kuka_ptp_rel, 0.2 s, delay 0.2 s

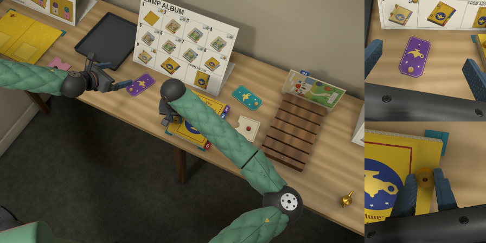R joints 88 29 -82 104 -90 97 -126, 731 1 43, 0 0 -100, -37 93 0, 24. L joints -27 132 28 130 49 -36 -91, 737 249 180, 80 -19 -58, -23 -97 0, 110. Torso joints 451. Base. Camera 229 -347 1193, 39 25 -89, 49 -87 -3

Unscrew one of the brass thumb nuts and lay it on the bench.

R: PTP_REL {A1 -0.04, A2 0.06, A3 0.11, A4 0.11, A5 -0.09, A6 -0.10, A7 -9.66}
R: GRIP(0.0)
L: PTP_REL {A1 0.06, A2 0.04, A3 -0.02, A4 -0.02, A5 0.08, A6 0.03, A7 -0.03}
